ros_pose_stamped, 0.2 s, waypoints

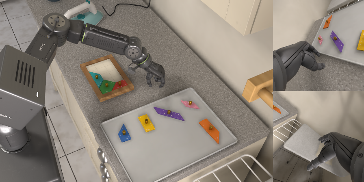R 461 -333 1185, 0 0 -100, 100 0 0, 81, tips 13 -10 103, 18 89 104, 3 90 105, -11 90 102, -24 88 86. L 572 327 983, -1 1 -100, -86 52 1, 16, tips 12 -19 105, 13 -59 105, 6 -37 62, -8 -34 55, -18 -33 50. Base. Camera 159 -494 1937, 25 63 -73, 93 -37 0
right_pose: {position: {x: 0.4607, y: -0.3330, z: 1.1845}, orientation: {x: -0.707, y: -0.707, z: 0.001, w: 0.001}}
right_gripper: {position: 0.0806}
right_thumb: {thumb_x: 0.0126, thumb_y: -0.0104, thumb_z: 0.1033}
right_index: {index_x: 0.0177, index_y: 0.0890, index_z: 0.1043}
right_middle: {middle_x: 0.0033, middle_y: 0.0896, middle_z: 0.1053}
right_ring: {ring_x: -0.0105, ring_y: 0.0899, ring_z: 0.1022}
right_little: {little_x: -0.0237, little_y: 0.0878, little_z: 0.0858}
left_pose: {position: {x: 0.5725, y: 0.3269, z: 0.9827}, orientation: {x: -0.491, y: 0.871, z: 0.008, w: 0.000}}
left_gripper: {position: 0.0161}
left_thumb: {thumb_x: 0.0125, thumb_y: -0.0193, thumb_z: 0.1047}
left_index: {index_x: 0.0128, index_y: -0.0594, index_z: 0.1051}
left_middle: {middle_x: 0.0057, middle_y: -0.0366, middle_z: 0.0624}
left_ring: {ring_x: -0.0083, ring_y: -0.0340, ring_z: 0.0553}
left_little: {little_x: -0.0180, little_y: -0.0333, little_z: 0.0496}
base: {forward: 0.0000, left: 0.0000, turn_left: 0.000}

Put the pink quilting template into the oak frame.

right_pose: {position: {x: 0.4602, y: -0.3330, z: 1.1849}, orientation: {x: -0.707, y: -0.707, z: 0.000, w: 0.001}}
left_pose: {position: {x: 0.6599, y: 0.2490, z: 0.9727}, orientation: {x: -0.480, y: 0.877, z: 0.019, w: 0.016}}
left_gripper: {position: 0.0165}
left_thumb: {thumb_x: 0.0125, thumb_y: -0.0190, thumb_z: 0.1049}
left_index: {index_x: 0.0126, index_y: -0.0597, index_z: 0.1051}
left_middle: {middle_x: 0.0057, middle_y: -0.0367, middle_z: 0.0625}
left_ring: {ring_x: -0.0084, ring_y: -0.0342, ring_z: 0.0553}
left_little: {little_x: -0.0174, little_y: -0.0333, little_z: 0.0489}
base: {forward: 0.0000, left: -0.0002, turn_left: 0.000}
